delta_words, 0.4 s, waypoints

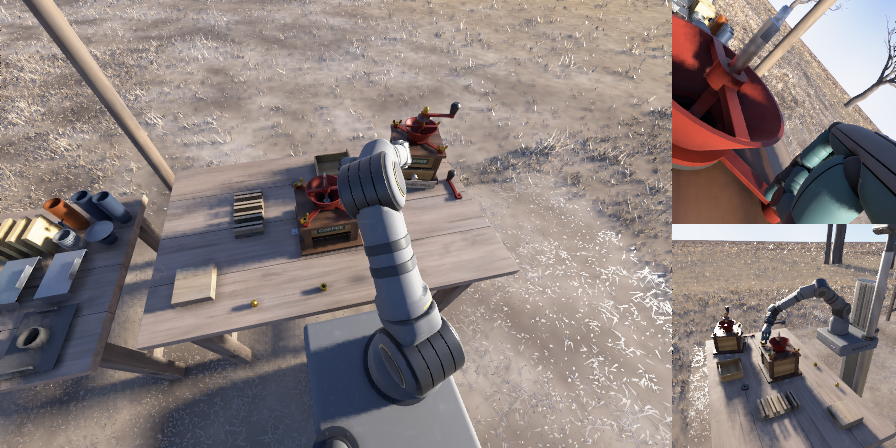R 26 584 596, -21 97 14, -81 -25 54, 0, tips 18 37 68, 15 37 104, 5 37 62. Base. Head -11 54. Camera 1525, 0 81 58, 100 0 0

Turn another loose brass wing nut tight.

R left 5 away 28 tipaway 0t500500500i499503500m500500500 B500500500 E500499
